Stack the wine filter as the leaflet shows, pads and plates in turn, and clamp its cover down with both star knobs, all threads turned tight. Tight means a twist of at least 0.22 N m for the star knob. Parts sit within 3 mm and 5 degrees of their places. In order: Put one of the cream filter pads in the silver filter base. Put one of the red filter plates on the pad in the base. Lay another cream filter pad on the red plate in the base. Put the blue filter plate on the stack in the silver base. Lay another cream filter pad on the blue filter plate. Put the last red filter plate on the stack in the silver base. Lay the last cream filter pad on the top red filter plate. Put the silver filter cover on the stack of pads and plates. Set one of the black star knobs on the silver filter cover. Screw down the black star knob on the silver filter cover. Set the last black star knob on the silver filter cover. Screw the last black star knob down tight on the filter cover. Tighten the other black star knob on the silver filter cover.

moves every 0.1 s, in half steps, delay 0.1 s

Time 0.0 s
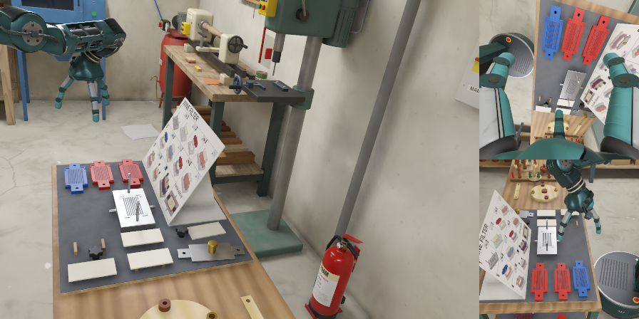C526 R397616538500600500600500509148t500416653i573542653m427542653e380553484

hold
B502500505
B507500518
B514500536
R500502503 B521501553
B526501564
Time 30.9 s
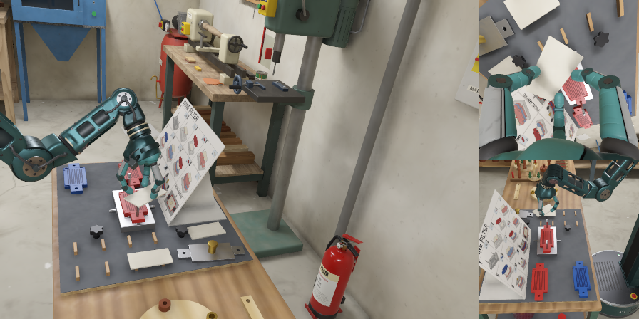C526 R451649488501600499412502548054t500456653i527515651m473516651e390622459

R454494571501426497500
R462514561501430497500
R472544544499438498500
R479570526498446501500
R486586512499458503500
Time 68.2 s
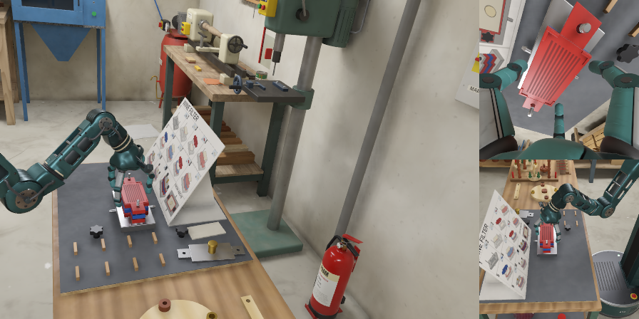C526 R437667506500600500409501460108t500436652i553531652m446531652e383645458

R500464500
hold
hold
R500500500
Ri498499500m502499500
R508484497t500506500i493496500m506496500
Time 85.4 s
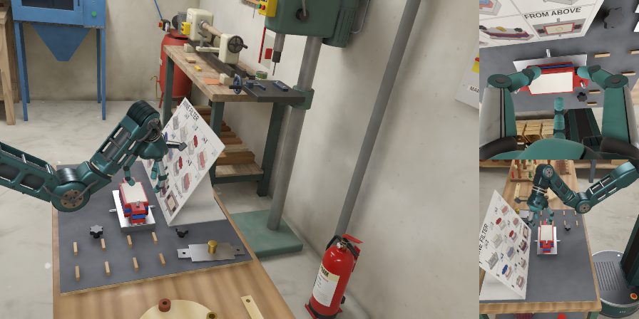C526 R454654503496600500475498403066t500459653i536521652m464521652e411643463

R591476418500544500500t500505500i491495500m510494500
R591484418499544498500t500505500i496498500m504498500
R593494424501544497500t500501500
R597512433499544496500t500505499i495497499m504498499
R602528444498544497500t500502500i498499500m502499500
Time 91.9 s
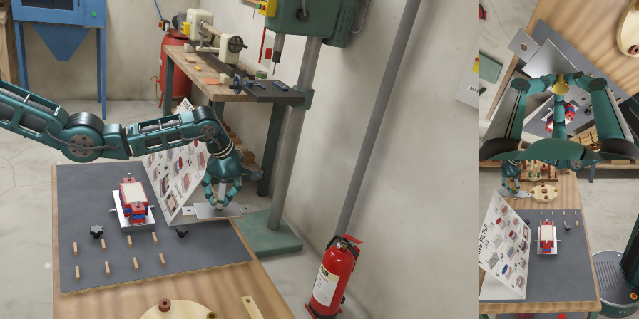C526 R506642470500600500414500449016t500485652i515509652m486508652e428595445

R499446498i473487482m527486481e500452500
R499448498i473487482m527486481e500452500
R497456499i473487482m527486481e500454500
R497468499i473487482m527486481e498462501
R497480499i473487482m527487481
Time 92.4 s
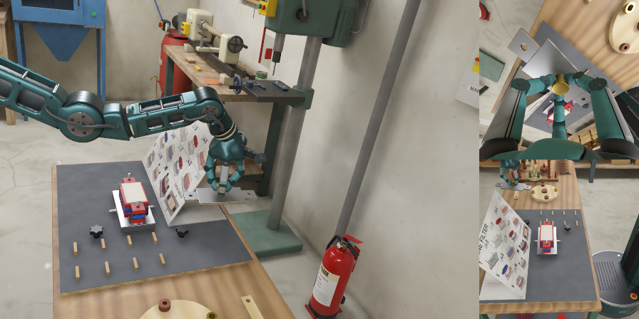C526 R507631470500600500414500449016t500485652i515509652m486508652e428583445

Ri473487482m527487481
Ri473487482m527487481
Ri473487482m527487481
Ri473487482m527487481
Ri473487482m527487481
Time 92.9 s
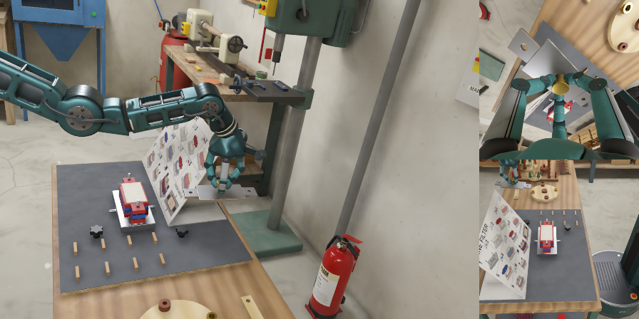C526 R506630470500600500414500449016t500485652i515509652m486508652e428581445

R488492504500492500500i473487482m527487481
R467494513498478501500i473487482m528487481
R440496522498460501500i473487482m528487481
R412496531498440501500i473487482m528487481
R395498538501428502500i473487482m528487481
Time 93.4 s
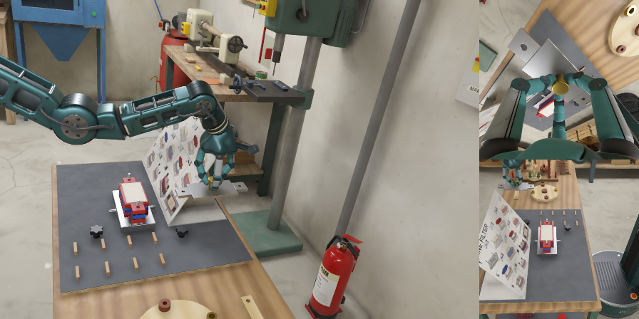C526 R499629473500600499425499434016t500485652i515509652m486508652e424586445

R388500546501422502500i473487482m528487481
R390504552500420500500i473487482m528487481
R393508559500420500500i473487482m528487481
R393514567500420500500i473487482m528487481
R396518572498420501500i473487482m528487481
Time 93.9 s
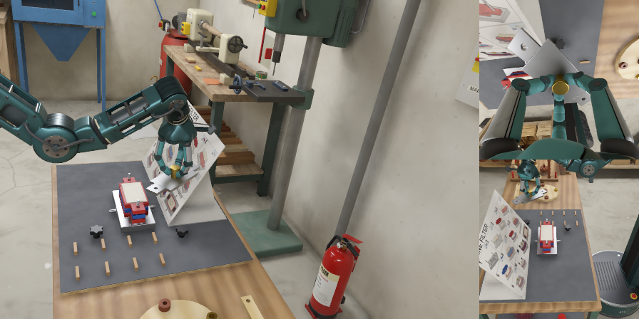C526 R471632486501600499484499401016t500485652i515509652m486508652e413600447

R397524573498420501500i473487482m528487481
R401534571500422500500i473488482m528487481
R408548564502430499500i473488482m528487481
R424558552501442497500i473488482m528487481
R445560536499458498500i472488482m528487481
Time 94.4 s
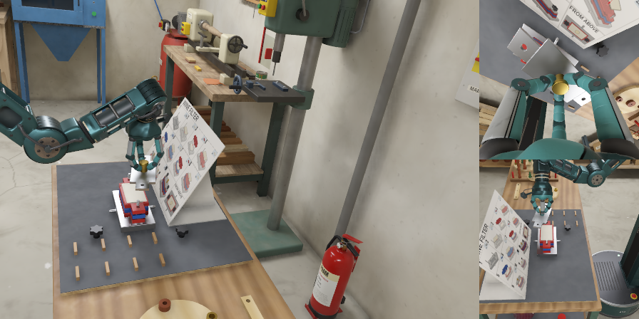C526 R447642504503600500549498413016t500485652i515509652m486508652e402606455

R468552520500474500500i472488482m528488481
R484536509500488500500i472488482m528488481
R494514502i472488482m528488481
Ri472488482m528488481
Ri472488482m528488481
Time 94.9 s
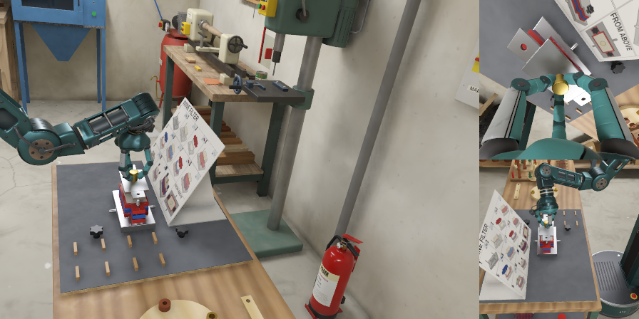C526 R441652508504600500563497422016t500485652i515509652m486508652e397609457

Ri472488482m528488481
Ri472488482m528488481
Ri472488482m528488481
Ri472488482m528488481
Ri472488482m528488481
Ri472488482m528488481
Ri472488482m528488481
R499496498500498500500i472488482m528488480
R499500498499498498500i472488482m528488480
R499506498i472488482m528488481
R499508498497500499500i472488482m528488481
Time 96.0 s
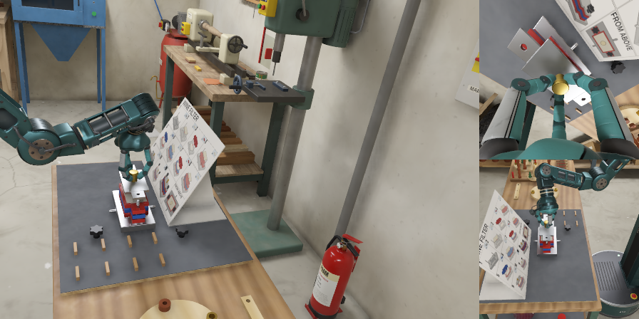C526 R441652508504600500563497422016t500485652i515509652m486508652e397609457

R499510498i472488482m528488481
R500508500i472488482m528488481
R497510499t500518490i472488482m528488481
R497510499i472488482m528488481
R497510499i472488482m528488481
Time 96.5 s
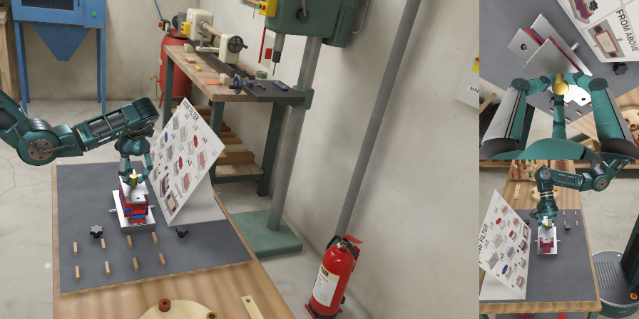C526 R441656507504600498563496422016t500485652i515509652m486508652e396609457

R498510501i472488482m529488481
R500508500501500502500i472488482m529488481
R502504499502500506500i472488482m529488481
R504498499502500506500i472488482m529488481
R503496498501500504500i472488482m529488481
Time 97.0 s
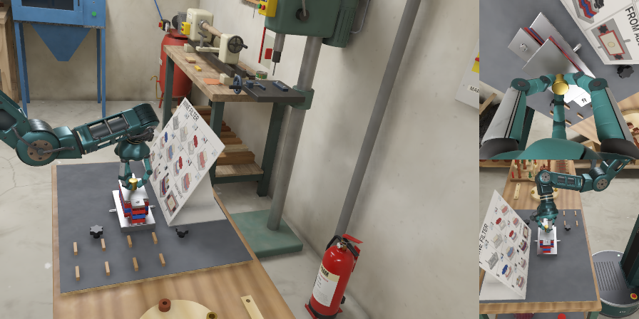C526 R441660508503600499563497422016t500485652i515509652m486508652e397609457

Ri472488482m529488481
Ri472488482m529488481
Ri472488482m529488481
Ri472488482m529488481
Ri472488482m529488481
Ri472488482m529489481
Ri471488482m529489481
Ri471488482m529489481
Ri471488482m529489481
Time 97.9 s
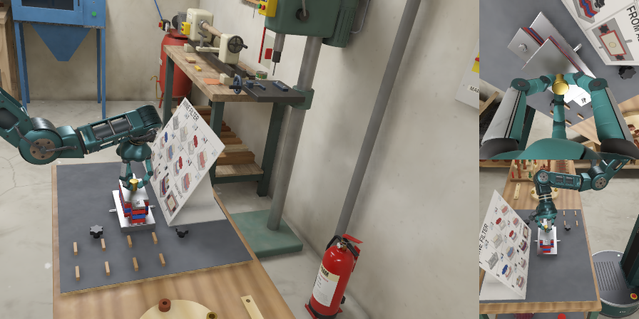C526 R441660507500600499563499422016t500485652i515509652m486508652e398609457

R497496499i471488482m529489481
Ri471488482m529489481
Ri471488482m529489481
Ri471488482m529489481
Ri471488482m529489481
R500500500t500515492i476490486m524490485
Rt500506498i490496496m510496496
Rt500499500i501500500m499500500
R499496498
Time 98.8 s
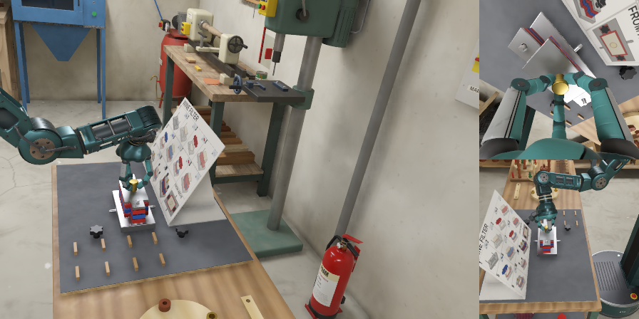C526 R441660508501600499563499422017t500484653i516509653m486508653e398609457

Rt500499499i501501499m499501499
Rt500499499i501501499m499501499
Rt500495499i504502499m496502499
Rt500488500i509505500m490506500
Rt500485500i512507500m488507500
Rt500490500i507504500m491505500
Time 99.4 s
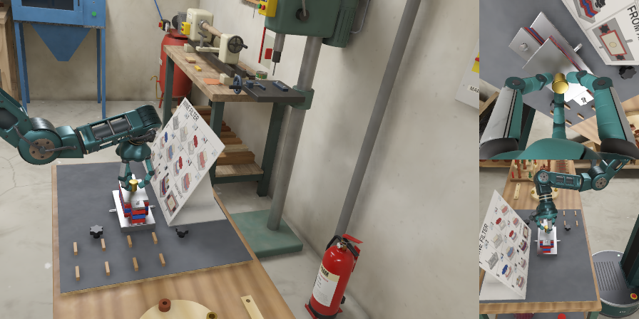C526 R441660507501600499563499422031t500477652i521512652m480511652e398609457

Rt500496500i503502500
Rm499501500
R500498500
R502480499500502500500
R503456498500506500500
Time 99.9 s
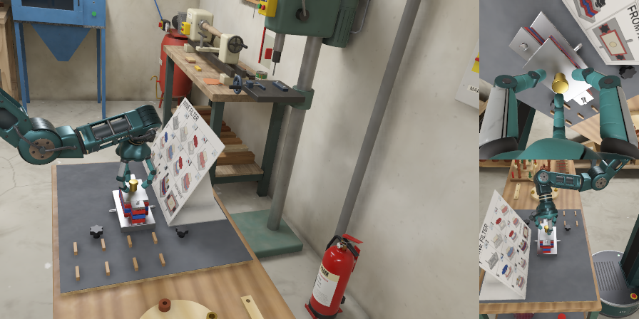C526 R441660507501600499563499422049t500467652i528516652m472516652e398609457

R513436491499520503500
R523428484501536504500
R538440474499552506500
R549464466499564506500
R561490458499572506500
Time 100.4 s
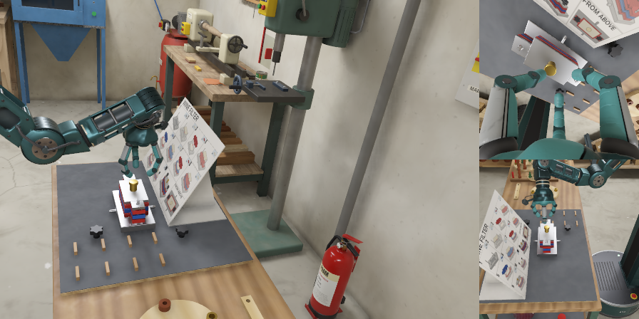C526 R447645503497600499538500408049t500467652i528516652m472516652e401607455

R569508452499574503500
R574522449498576501500
R575530446499576498500
R576536445499576498500
R576540448499574498500
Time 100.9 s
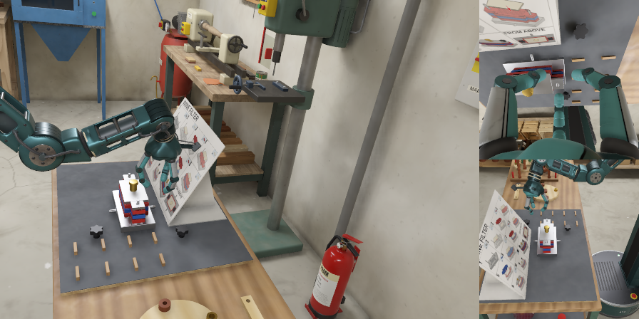C526 R465648491495600501473500404049t500467652i528516652m472516652e404607449

R571546458499570498500
R562554470499566496500
R549564490495554493500
R536572509494542492500
R518566519494526495500
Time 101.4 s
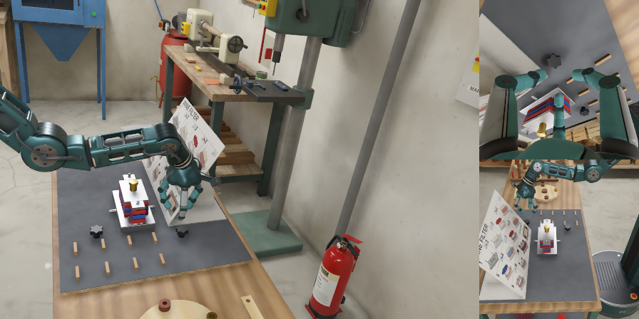C526 R481662483497600502425499433049t500467652i528516652m472516652e407606446

R505554514497514495500
R501530509
R498514501
hold
hold
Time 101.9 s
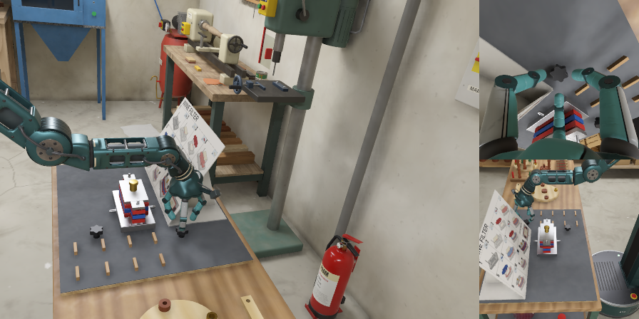C526 R482671486500600500419500441049t500467652i528516652m472516652e408604449

hold
hold
hold
R502516499500496500500
R502532499500494500500
R502540499498494501500
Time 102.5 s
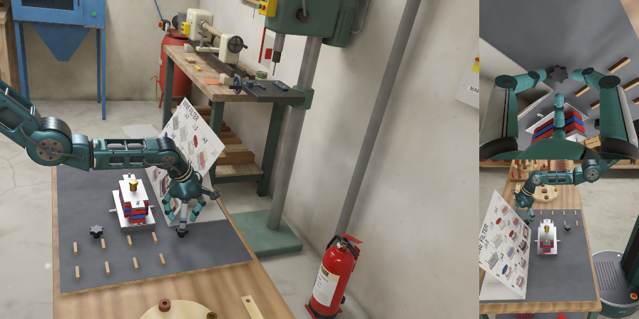C526 R482673485500600500420500439049t500467652i528516652m472516652e408604449

R502534499
R502520499
hold
R500500500
hold
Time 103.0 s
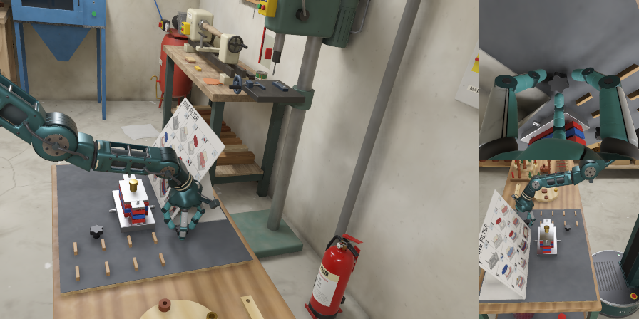C526 R482679485500600500422500438049t500467652i528516652m472516652e411601450

hold
hold
hold
R501500502
hold
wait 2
